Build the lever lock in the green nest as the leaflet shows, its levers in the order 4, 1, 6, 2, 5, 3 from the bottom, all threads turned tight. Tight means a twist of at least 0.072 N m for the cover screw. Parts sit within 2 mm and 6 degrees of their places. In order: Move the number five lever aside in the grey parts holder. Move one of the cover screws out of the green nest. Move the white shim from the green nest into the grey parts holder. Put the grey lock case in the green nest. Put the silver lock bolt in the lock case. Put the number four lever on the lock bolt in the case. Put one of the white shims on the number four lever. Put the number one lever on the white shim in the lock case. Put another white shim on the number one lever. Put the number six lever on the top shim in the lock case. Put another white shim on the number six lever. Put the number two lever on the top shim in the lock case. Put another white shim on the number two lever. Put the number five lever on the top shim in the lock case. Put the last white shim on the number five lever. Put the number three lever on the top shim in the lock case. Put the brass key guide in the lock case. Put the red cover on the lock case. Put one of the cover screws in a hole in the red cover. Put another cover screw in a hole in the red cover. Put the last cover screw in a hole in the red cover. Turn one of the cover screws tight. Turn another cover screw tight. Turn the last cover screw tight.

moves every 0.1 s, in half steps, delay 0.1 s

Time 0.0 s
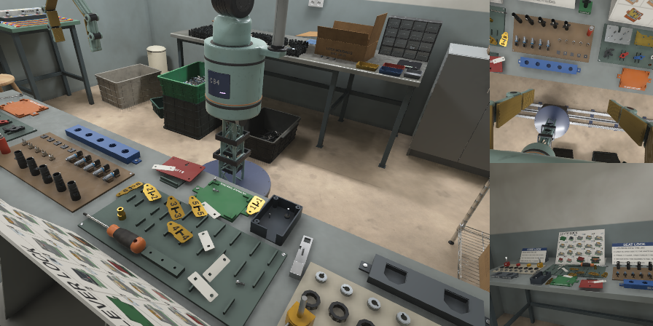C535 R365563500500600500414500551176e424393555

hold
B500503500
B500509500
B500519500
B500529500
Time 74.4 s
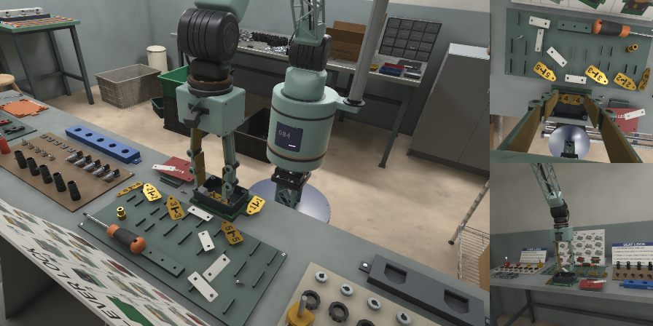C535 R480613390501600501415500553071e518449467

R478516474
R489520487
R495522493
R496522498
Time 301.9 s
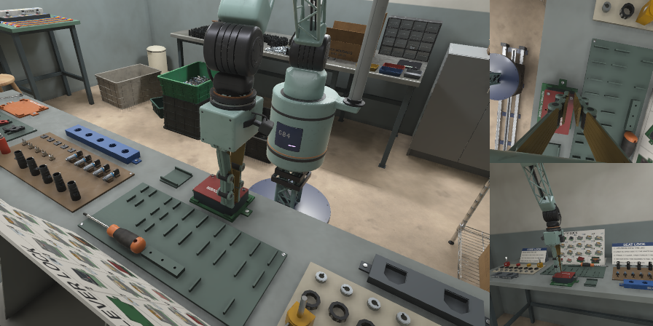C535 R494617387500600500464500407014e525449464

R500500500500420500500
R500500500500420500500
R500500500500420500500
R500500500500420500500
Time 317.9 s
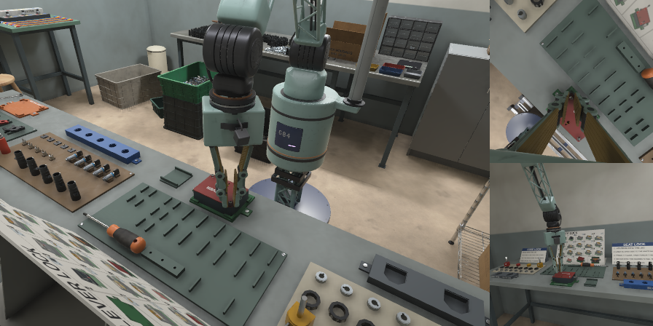C535 R494618387500600500402500478015e525449464

R500500500500420500500
R500500500500420500500
R500500500500420500500
R500500500500420500500
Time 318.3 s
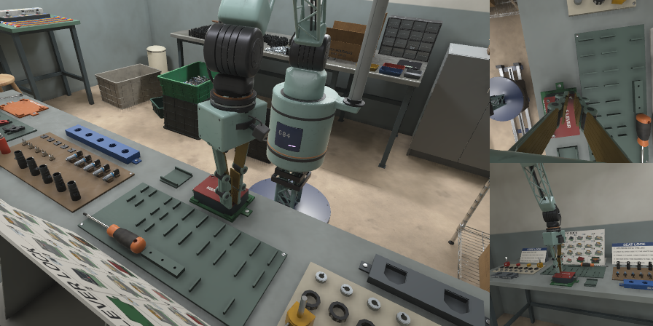C535 R494617387500600500438500421015e525449464

R500500500500420500500
R500500500500420500500
R500500500500420500500
R500500500500420500500
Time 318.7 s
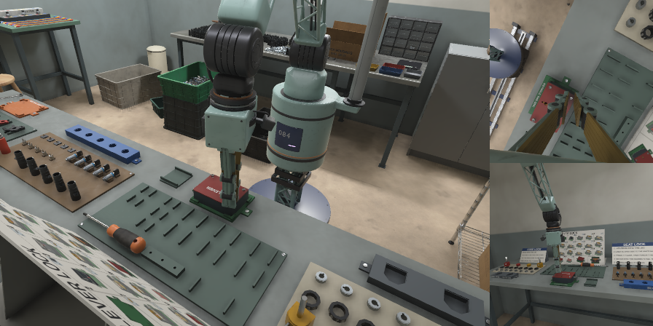C535 R494618387500600500494500400015e525449464

R500500500500420500500
R500502500500420500500
R500500500500420500500
R500500500500420500500
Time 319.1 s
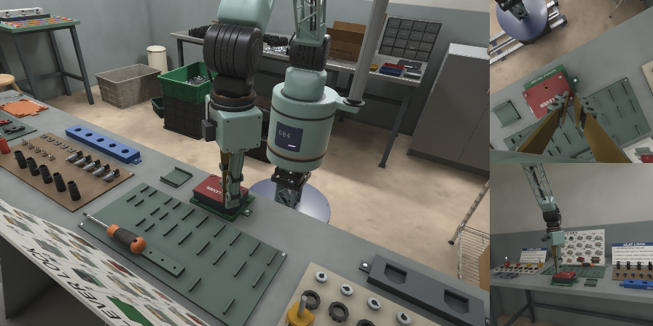C535 R494618387500600500552500415014e525449463

R500502500500426500486
R500502500500474500500
R500502500500538500500
R500502500500574500500
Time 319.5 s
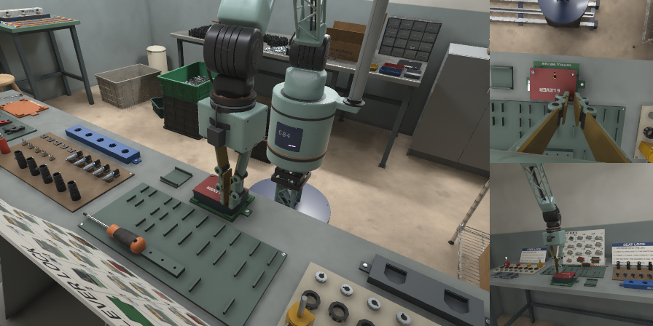C535 R494618387500600500577500436008e525449463

R500502500500582500500
R500500500500582500500
R500500500500580500500
R500500500500580500500
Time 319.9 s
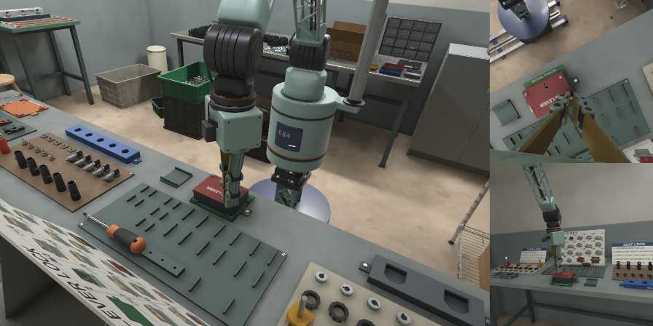C535 R494618387500600500526500403007e525449463

R500500500500580500500
R500500500500580500500
R500500500500580500500
R500500500500580500500
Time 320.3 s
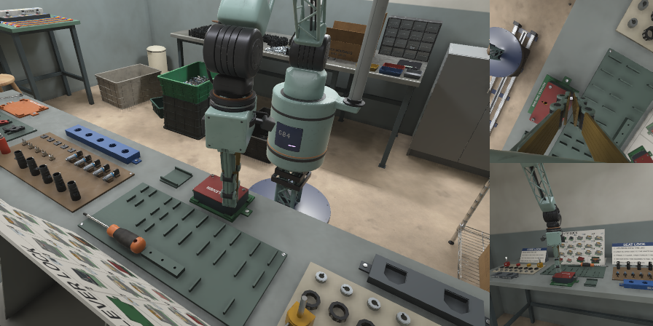C535 R494618387500600500466500406007e525449463

R500500500500580500500
R500500500500580500500
R500500500500580500500
R500500500500580500500
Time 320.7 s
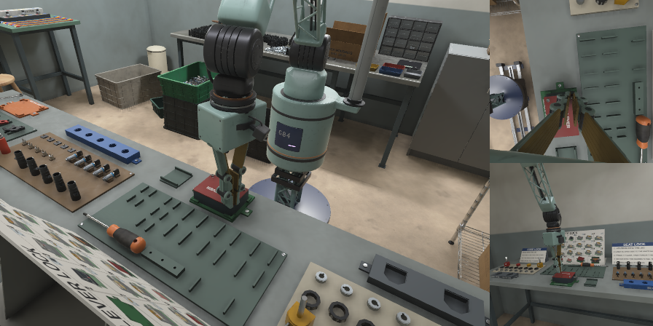C535 R494618387500600500419500442007e525449463

R500500500500580500500
R500500500500580500500
R500500500500580500500
R500500498500580500500
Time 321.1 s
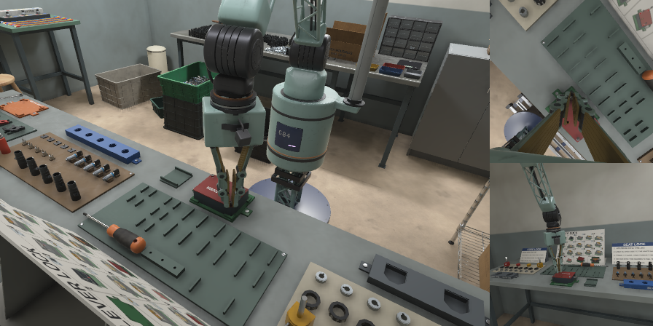C535 R494618387500600500400500498007e525449463

R500500500500580500500
R500500500500580500500
R500500500500580500500
R500500500500580500500
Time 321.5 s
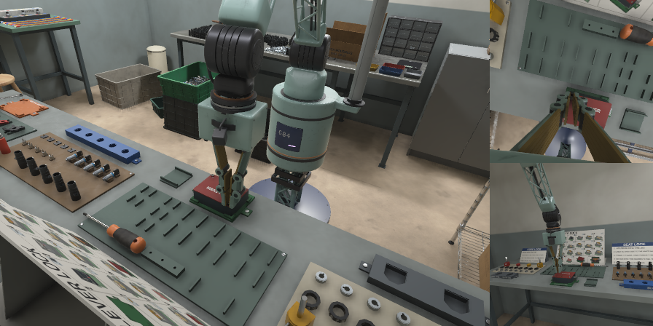C535 R494618387500600500417500556007e525449463

R500500500500580500500
R500500500498580500500
R500500500498580500500
R500500500500578500500
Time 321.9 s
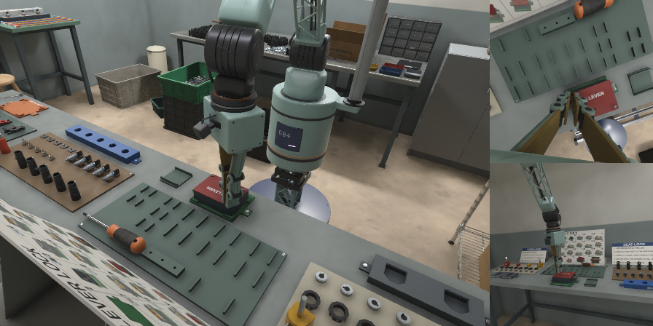C535 R494618387500600500463500593007e525449464

R500500500500580498500
R500500500500580498500
R500500500500580500500
R500500500500580500500
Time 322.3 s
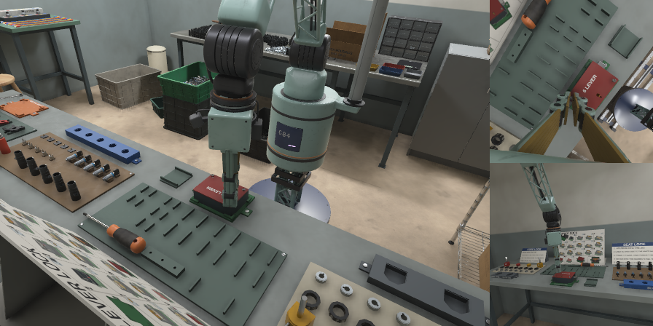C535 R494618387501600500523500597007e525449463

R500500500500580500500
R500500500500580500500
R500500500500580500500
R500500500500580500500
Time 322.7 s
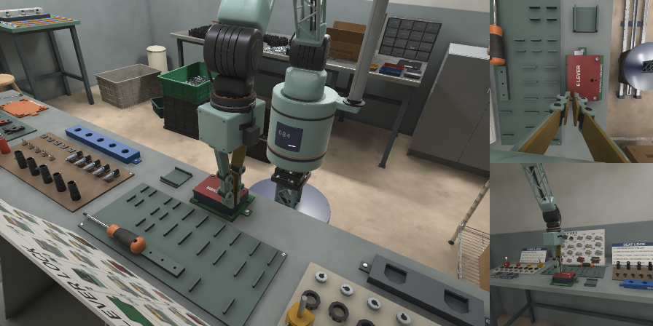C535 R494618387500600500574500567007e525449463

R500500500500580500500
R500500500500580500500
R500500500500580500500
R500500500498580500500
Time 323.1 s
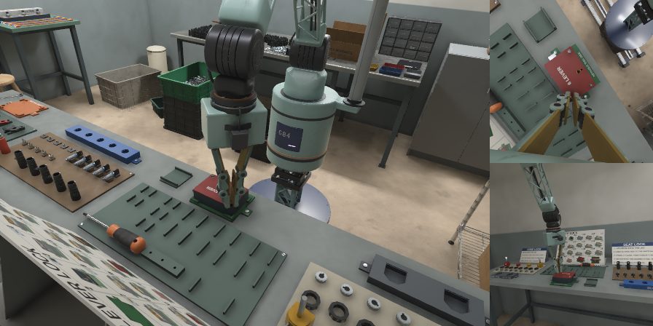C535 R494618387500600500599500513007e525449463

R500500500498560500500
hold
hold
R500500500500500500500
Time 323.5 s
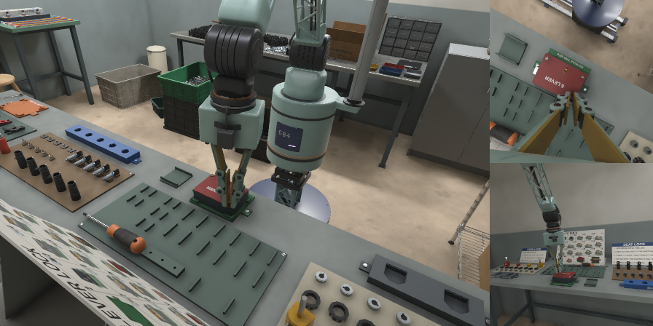C535 R494618387500600500598500479007e525449463

hold
R500500500500492500510
R500500500500462500507
R500500500500432500500
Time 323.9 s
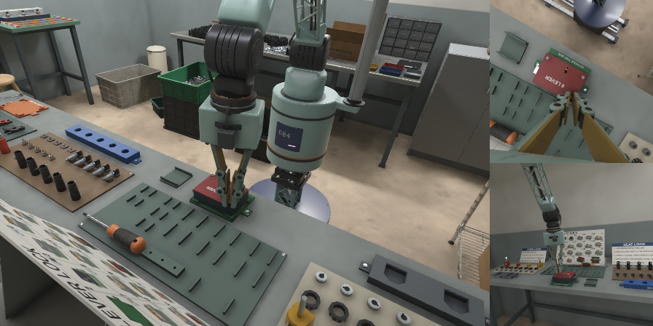C535 R494618387500600500600500491010e525449464

R500500500500418500500
R500500500500418500500
R500500500500418500500
R500500500500418500500
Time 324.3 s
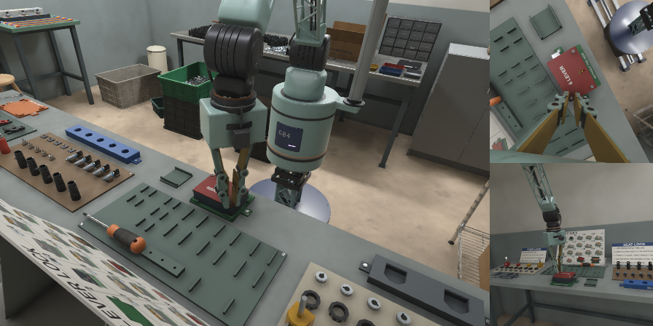C535 R494618387500600500587500550015e525449464

R500500500500418500500
R500500500500416500500
R500500500500416500500
R500500500500418500500
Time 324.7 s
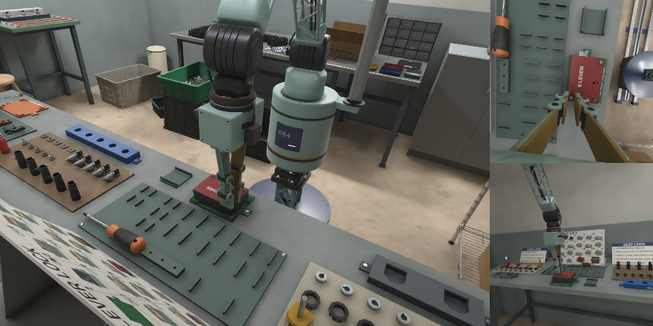C535 R494618387500600500541500591015e525449464

R500500500500418500500
R500500500500418502500
R500500500500418502500
R500500500500418500500
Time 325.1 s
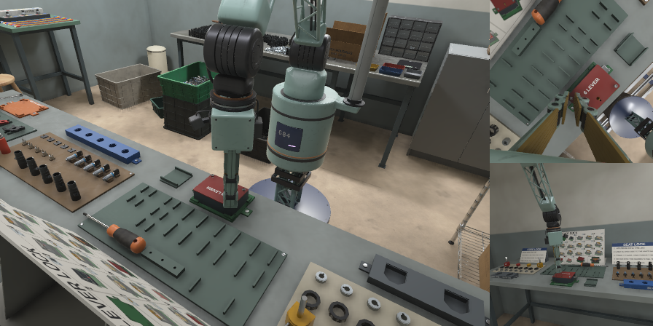C535 R494618387500600500480500598015e525449464

R500500500500418500500
R500500500500418500500
R500500500500418500500
R498500500500418500500
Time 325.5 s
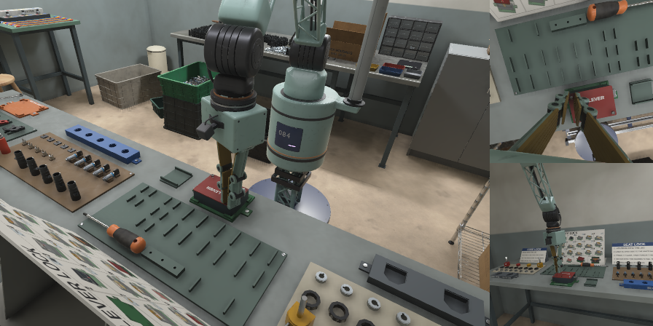C535 R494618387500600500426500568015e525449464

R500500500500418500500
R500500500500418500500
R500500500500418500500
R500500500500418500500
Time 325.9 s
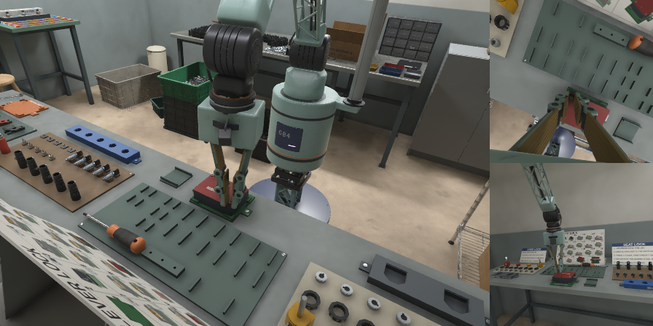C535 R494618387500600500401500512015e525449464

R500500500500418502500
R500500500500418502500
R500498500500418500500
R500500500500418500500
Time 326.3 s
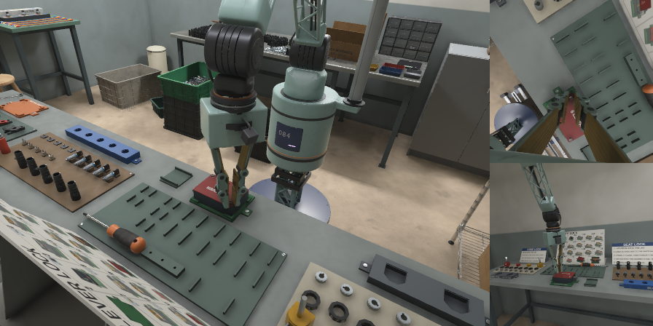C535 R494618387500600500409500459015e525449464

R500500500500418500500
R500500500500416500500
R500502500500416500500
R500502500500418500500
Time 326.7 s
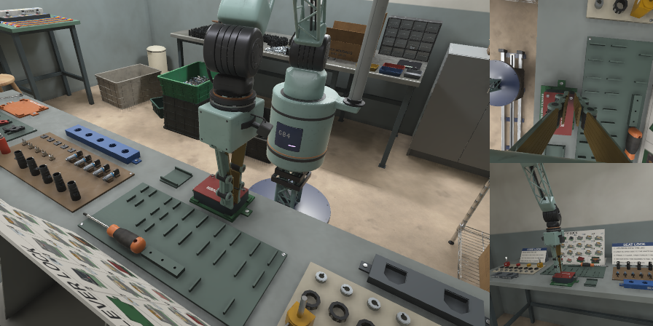C535 R494618387500600500457500410015e525449464

R500502500500426500486
R500502500500480500500
R500502500500542500500
R500502500500574500500
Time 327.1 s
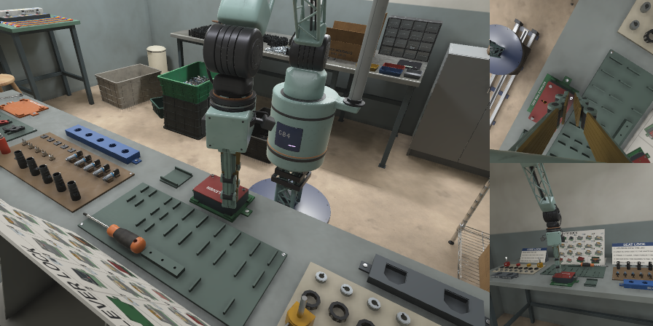C535 R494618387500600500472500404008e525449463

R500500500500582500500
R500500500500582500500
R500500500500580500500
R500500500500580500500
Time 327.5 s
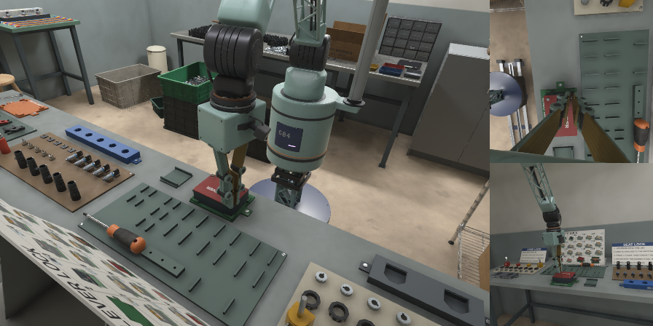C535 R494618387500600500427500432007e525449463

R500500500500580500500
R500500500500580500500
R500500500500580500500
R500500500500580500500
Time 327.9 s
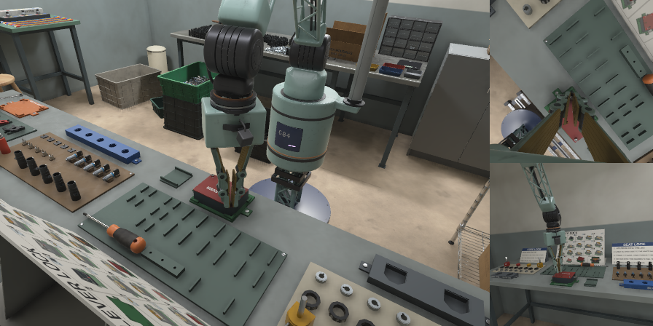C535 R494618387500600500401500486007e525449463

R500500500500580500500
R500500500500580500500
R500500500500580500500
R500500500500580500500
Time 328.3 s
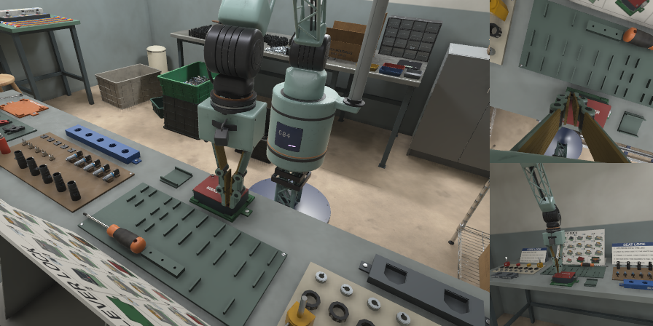C535 R494618387500600500414500551007e525449463

R500500500500580500500
R500500500498580500500
R500500500498580500500
R500500500500580500500
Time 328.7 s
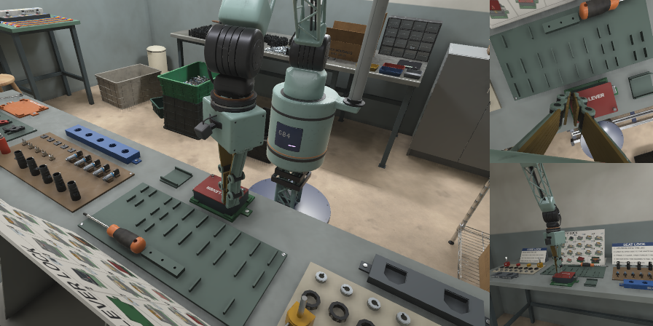C535 R494618387500600499458501591008e525449464

R500500500500580498500
R500500500500580498500
R500500500500580500500
R500500500500580500500
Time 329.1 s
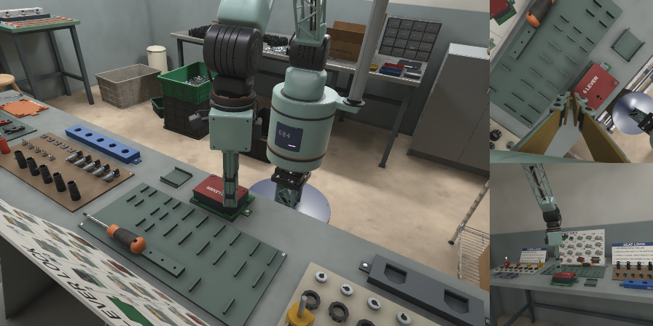C535 R494618387500600500517500599008e525449463

R500500500500580500500
R500500500498582500500
R500500500500582500500
R500500500500576500500
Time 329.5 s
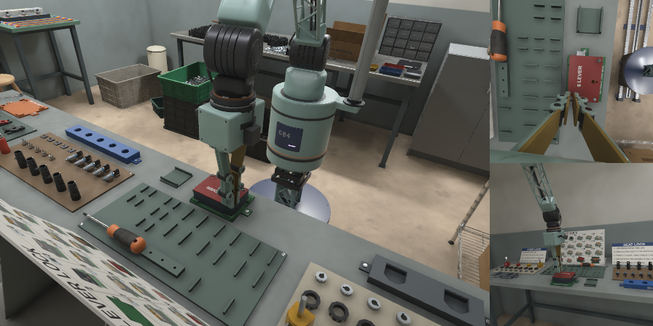C535 R494618387500600499565500576008e525449464

R500500500500550500500
hold
hold
hold
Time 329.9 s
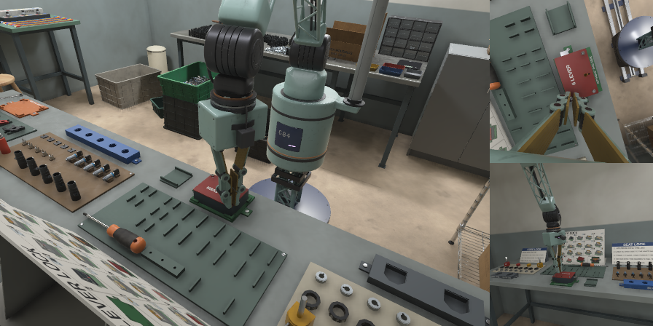C535 R494618387500600500584500554007e525449464

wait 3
R500502498
hold
hold
R500502500500530500500
R500502500500558500500
R500502500500570500500
R500502500500570500500
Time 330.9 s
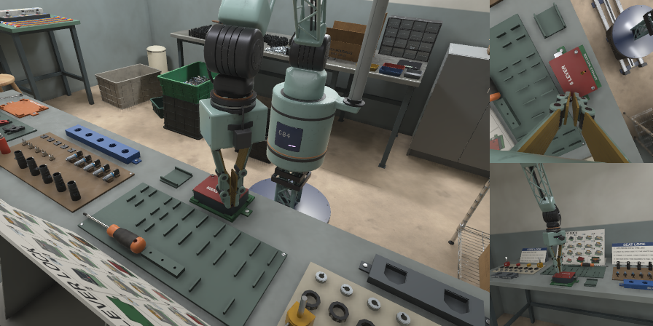C535 R494618387500600500596500529007e525449463

R500504500500570500500
R500502500500566500500
R500502500500542500500
hold
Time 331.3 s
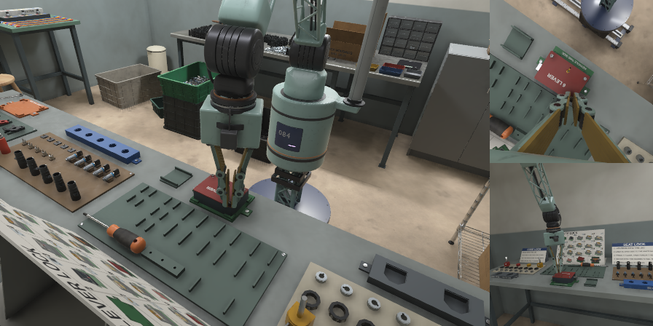C535 R494618387500600500598500481007e525449463

hold
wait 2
R500502500500500500510
R500502500500500500509
hold
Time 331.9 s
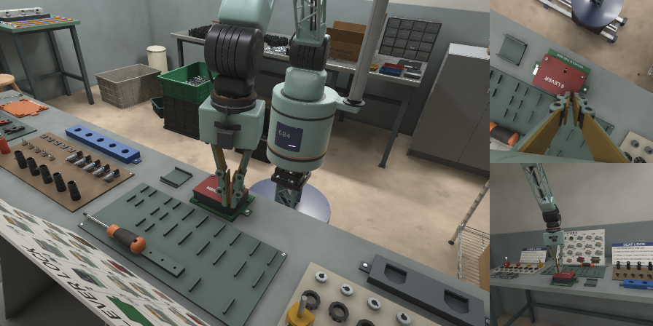C535 R494618387500600500598500478010e525449463

hold
hold
hold
R500492500
R500478500500496500500
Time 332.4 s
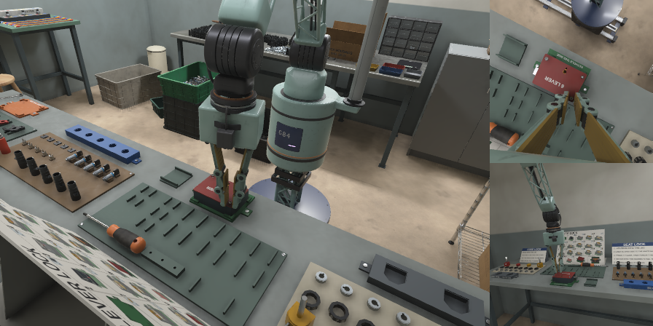C535 R494618387500600500598500478017e525449464

R500474502500484500500
R498480504500470500500
R495490508500452500500
R493496511500434500500
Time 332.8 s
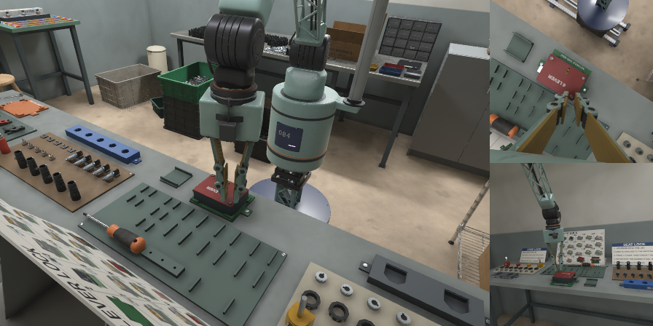C535 R494613387500600500600500494017e526446466

R493500511500426500500
R495500512500424500500
R495500512500424500500
R495500514502424500500
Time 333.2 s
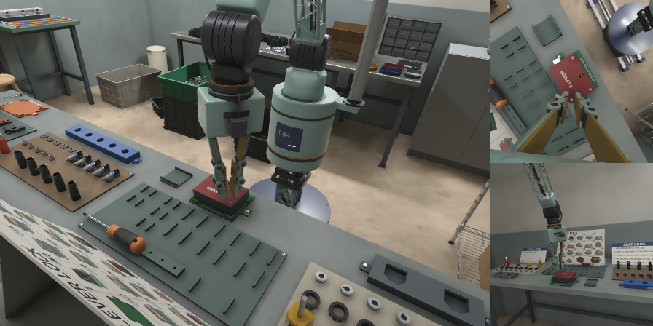C535 R492613390500600499588501548017e525445468

R493500513502424500500
R495500512500424500500
R493500511500424500500
R495500512500424500500
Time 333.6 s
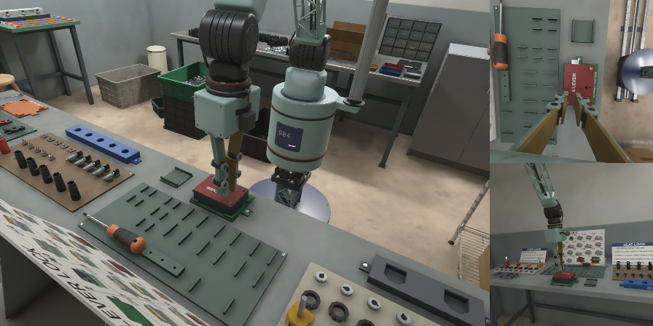C535 R491613392500600499547501588017e524445469

R495500514500424500500
R495500514502424500500
R493500511502424500500
R493500511500424500500
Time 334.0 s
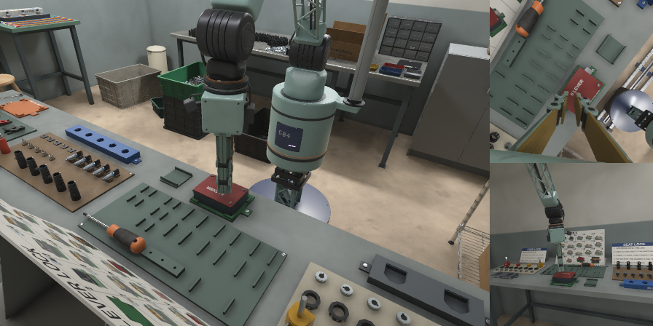C535 R490613395500600500492500600017e524444471

R495500514500424500500
R495500512500424500500
R493500511500424502500
R493500513500424502500
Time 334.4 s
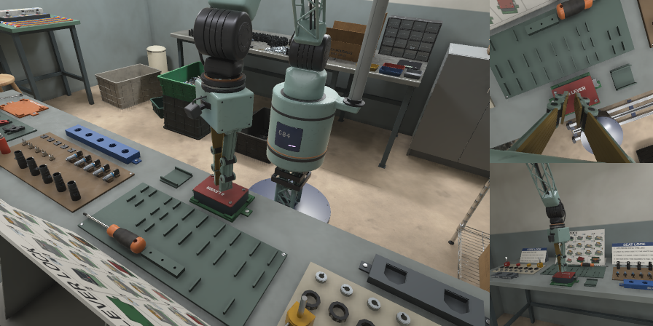C535 R488613398500600500439501579017e523443472

R495500514500424500500
R495500512502424500500
R495500512502424500500
R495500512500424500500
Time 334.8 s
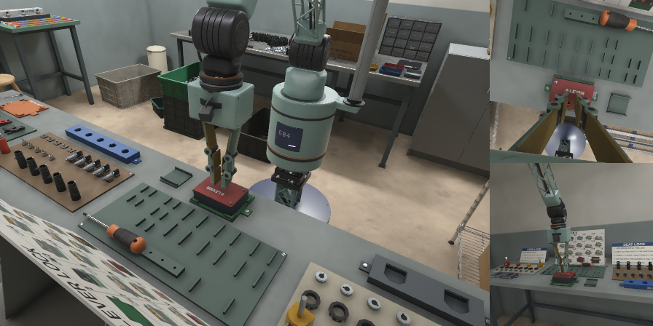C535 R487613400500600499408500540017e522443473

R493500511500424500500
R495500512500424500500
R495500514500424500500
R493500513500424502500
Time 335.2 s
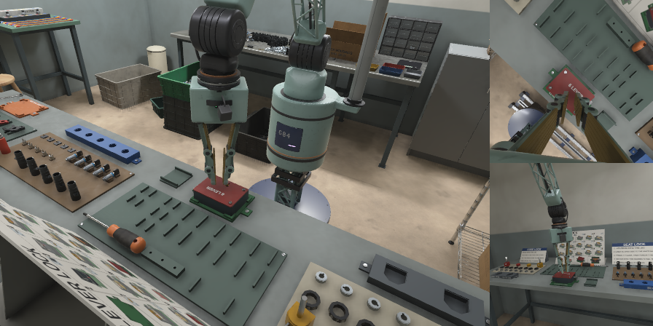C535 R486613402500600499401500483017e522442475

R493500513500424502500
R495500512502424500500
R493500511502424500500
R493500511500424500500
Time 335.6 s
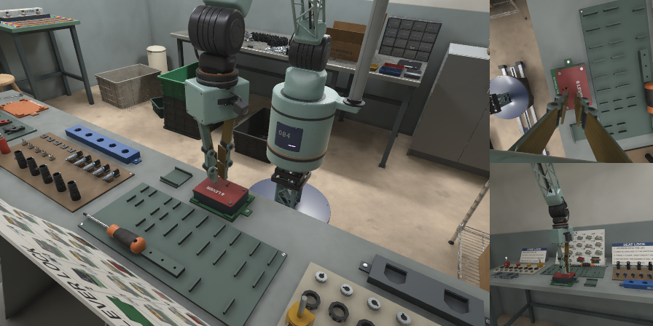C535 R485613405500600500426500432017e521441476

R495498512500424500500
R495498512500424500500
R495500512500424500500
R493502513500424500500
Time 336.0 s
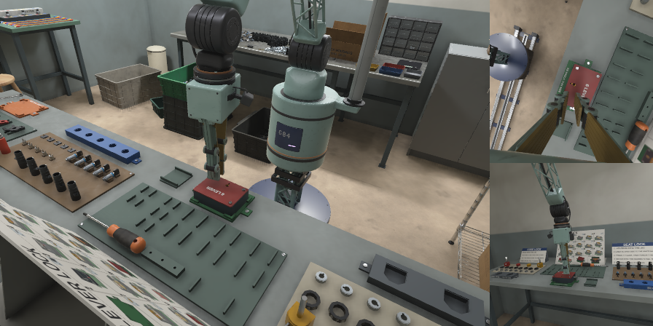C535 R483613408500600500482500402017e520440478

R495502514500424500500
R495500514500424502500
R495498512500426502500
R495500512500430500500
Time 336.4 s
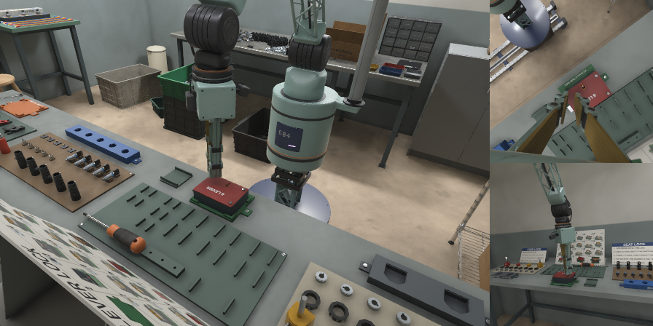C535 R482613411500600499538499408017e520439480

R493502509502440500500
R495502508502454500500
R500506504500472500500
R500510502500488500500
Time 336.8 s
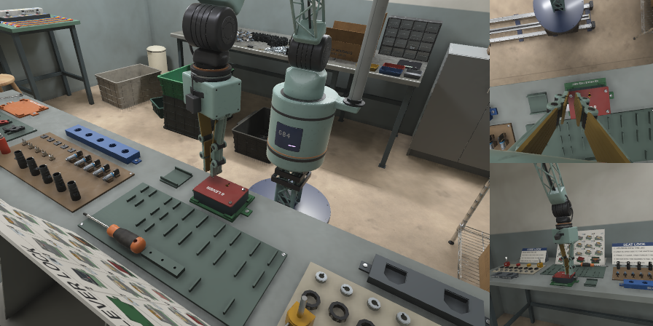C535 R481613413500600500572500431017e519439480

R500512500
R500512500
R500508500500500500500
hold
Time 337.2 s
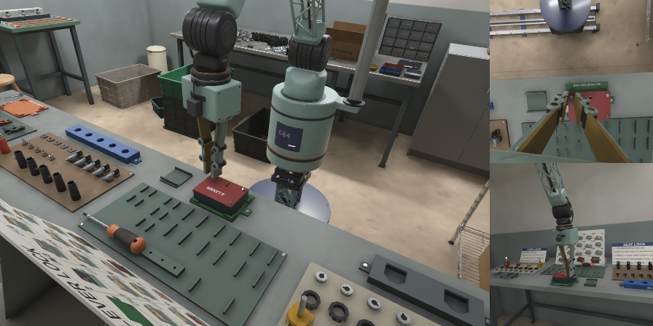C535 R481616413500600500574500433017e518441479

hold
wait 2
R500502500500500500497
R500506500
R500508500
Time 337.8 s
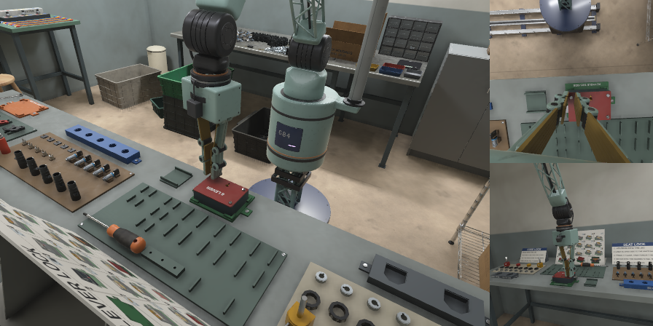C535 R481616413500600500574500433017e518441478

R500506500
R500504500
R500504500500506500486
R500502500500534500500
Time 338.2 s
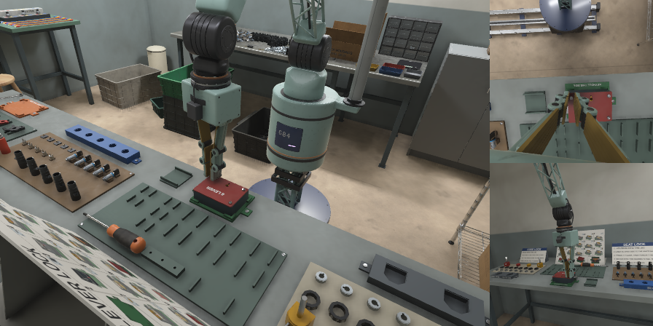C535 R481617413500600500574500433011e517441478

R500500500500566500500
R500500500500582500500
R500500500500584500500
R500500500500582500500
